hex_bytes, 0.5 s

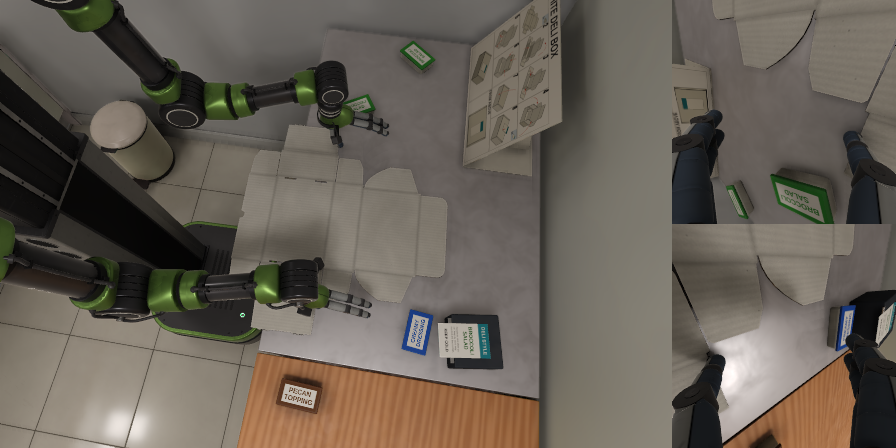R -10 1024 155, 59 80 -12, 79 -60 -16, 126, tips 0 -75 146, 12 74 147, -12 75 147. L 50 1024 623, 59 81 -3, -80 59 4, 126, tips 0 76 145, 12 -74 147, -12 -74 147. Base. Camera 1084, -2 94 34, 100 2 0

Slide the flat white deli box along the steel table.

8059DB61D80080080000080087282F8008008008008008007FB62362280080080000080078B83A800800800800800800800800800
